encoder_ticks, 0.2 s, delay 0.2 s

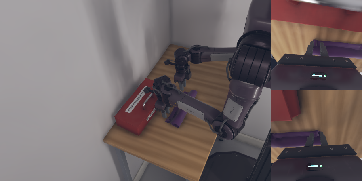R joints -1 0 -13 87 -19 -89 32, 413 -114 53, -6 0 -100, 0 -100 0, 22. L joints 2 -1 -16 84 -23 -89 39, 418 91 52, -6 1 -100, -1 -100 -1, 22. Torso joints 945. Base. Camera 29 834 1130, 41 -55 -73, -86 -49 -11
2033,2043,1900,3043,1837,1032,2408,22,2066,2040,1864,3006,1787,1033,2488,22,945,0,0,2048

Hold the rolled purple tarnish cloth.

2015,2071,1898,3125,1771,1055,2333,31,2050,2058,1836,3061,1729,1040,2424,22,945,0,0,2048
